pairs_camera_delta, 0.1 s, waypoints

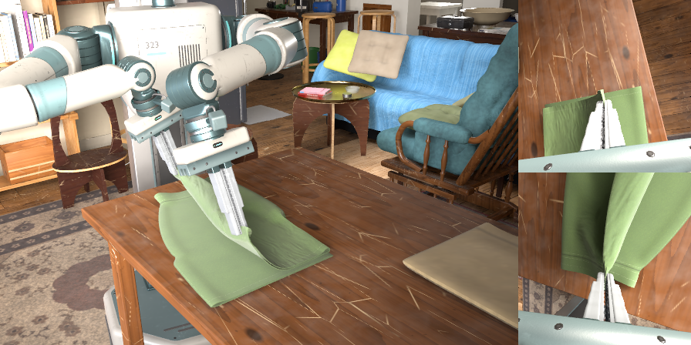R -206 -11 1348, 26 80 55, -75 52 -40, 4. L -37 96 971, 30 94 16, -83 34 -45, 2. Base. Camera 567, -3 -93 -37

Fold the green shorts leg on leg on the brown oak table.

R: position x=-10 y=+20 z=-1 rotation rx=-0.6 ry=-0.2 rz=+0.8 grip=-2 | L: position x=-18 y=+35 z=+0 rotation rx=-0.1 ry=-0.9 rz=+1.2 grip=-2 | base forward=-1 left=+0 turn_left=+0.0
